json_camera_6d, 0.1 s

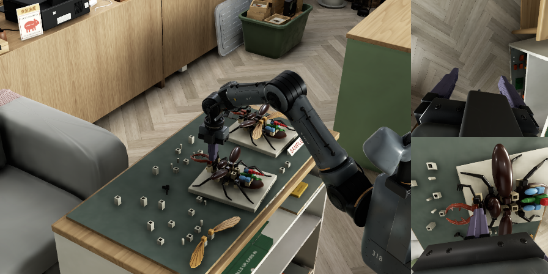R 26 68 2055, -2 85 53, 90 25 -35, 0. L 167 689 1540, -2 84 54, -55 -46 70, 94. Base. Camera 2110, 2 -84 -54
{"right": {"position": [0.026, 0.068, 2.055], "rotation": [0.431, -0.471, 0.770, 0.902, 0.248, -0.353], "gripper": 0.000}, "left": {"position": [0.167, 0.689, 1.540], "rotation": [-0.836, 0.280, -0.472, -0.548, -0.458, 0.700], "gripper": 0.094}, "base": [0.000, 0.000, 0.000]}

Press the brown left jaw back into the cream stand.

{"right": {"position": [0.030, 0.077, 2.057], "rotation": [0.432, -0.472, 0.768, 0.902, 0.241, -0.359], "gripper": 0.000}, "left": {"position": [0.169, 0.689, 1.539], "rotation": [-0.836, 0.281, -0.471, -0.548, -0.457, 0.701], "gripper": 0.094}, "base": [0.000, 0.000, 0.000]}
